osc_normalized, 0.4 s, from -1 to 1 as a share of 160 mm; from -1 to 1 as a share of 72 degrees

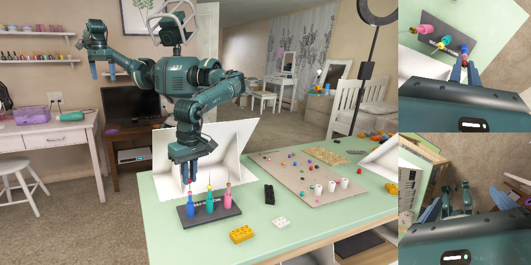R 377 -177 404, 0 0 -100, 0 -100 0, 110. L 595 394 152, 0 0 -100, 88 -48 0, 15. Base. Camera 1072 675 504, -83 -43 -35, -46 89 -1

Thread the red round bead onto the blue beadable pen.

[0.000, 0.000, 0.000, 0.000, 0.000, 0.000, -1.00, -0.003, 0.000, -0.164, 0.000, 0.000, 0.000, 0.49, 0.000, 0.000, 0.000]
